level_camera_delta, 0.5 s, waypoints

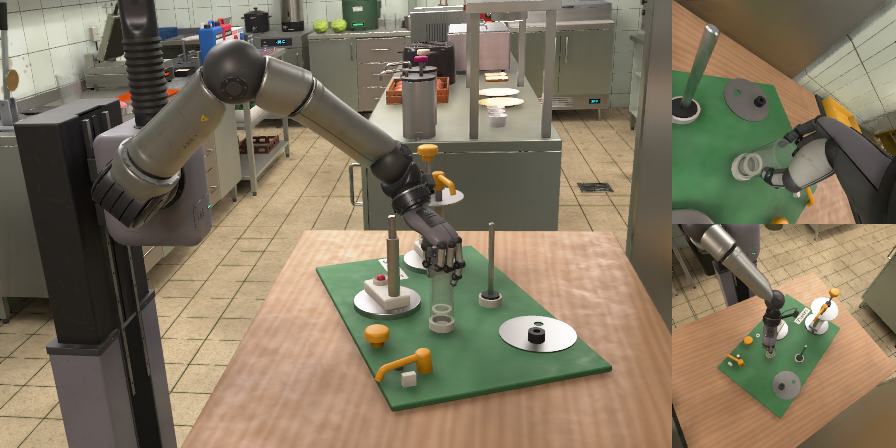R 146 476 1064, 0 100 0, 65 0 -76, 20, tips 13 16 104, 14 62 105, 5 36 57, -8 34 51. Base. Camera 583, -2 34 94, 100 5 0

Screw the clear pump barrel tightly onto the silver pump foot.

R488460554500464500485t501516497i501485497m500501497r500501497
